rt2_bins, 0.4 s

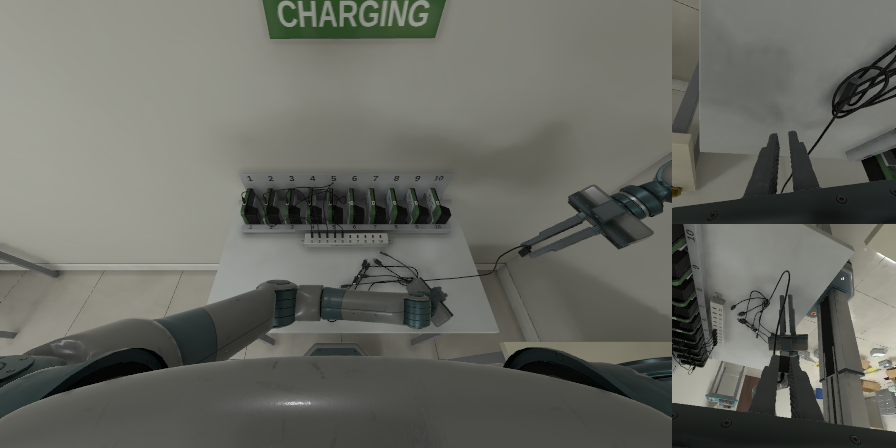R 375 -470 321, -18 69 -70, -97 -26 0, 15. L 353 -353 45, 37 -61 -71, 85 52 0, 15. Base. Head 0 56. Camera 125 -5 804, 56 0 -83, 0 -100 0

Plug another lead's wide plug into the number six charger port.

0 130 141 137 128 128 128 255 128 128 128 128 128 128 225 128 128 128 128 128
